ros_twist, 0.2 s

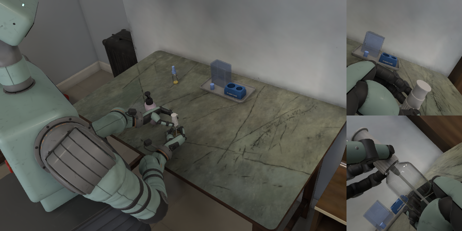R 452 79 90, 61 78 10, 78 -62 4, 0, tips -6 14 97, 17 29 65, 5 24 60. L 416 44 156, 46 -82 -35, -87 -49 0, 18, tips 12 -23 104, 19 -54 106, 3 -54 105. Base. Camera -11 -693 887, 39 66 -64, 79 -60 -14

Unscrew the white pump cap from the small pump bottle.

right_twist: {linear: {x: -0.004, y: -0.002, z: 0.002}, angular: {x: 0.02, y: 0.00, z: 0.09}}
right_gripper: {position: 0.002}
right_thumb: {thumb_x: 0.000, thumb_y: 0.000, thumb_z: 0.000}
right_index: {index_x: 0.000, index_y: 0.000, index_z: 0.000}
right_middle: {middle_x: 0.000, middle_y: 0.000, middle_z: 0.000}
left_twist: {linear: {x: 0.004, y: -0.005, z: 0.003}, angular: {x: 0.46, y: 0.19, z: -0.51}}
left_gripper: {position: 0.020}
left_thumb: {thumb_x: 0.000, thumb_y: 0.006, thumb_z: -0.001}
left_index: {index_x: -0.003, index_y: -0.011, index_z: -0.001}
left_middle: {middle_x: 0.000, middle_y: -0.011, middle_z: -0.001}
cmd_vel: {linear: {x: 0.000, y: 0.000}, angular: {z: 0.00}}
